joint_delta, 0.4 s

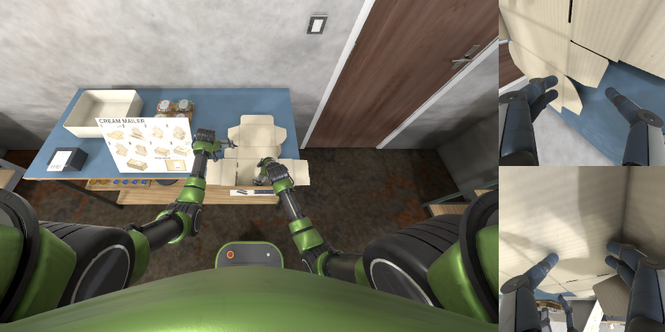R joints -18 -4 92 -6 -38 -141, 518 -43 824, 15 37 -92, -98 18 -9, 70, tips 0 -44 146, 12 43 146, -12 42 147. L joints -5 16 76 -11 -76 -68, 651 131 861, 41 -49 -77, -4 83 -56, 70, tips 0 44 145, 12 -43 147, -12 -43 146. Torso joints 709. Base. Head 0 62. Camera 97 0 1696, 47 0 -88, 0 -100 0

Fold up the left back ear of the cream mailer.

R493481503471551525501t500499500i500500500 L465508460488526541500t500500500i500500500m500500500 B500500500
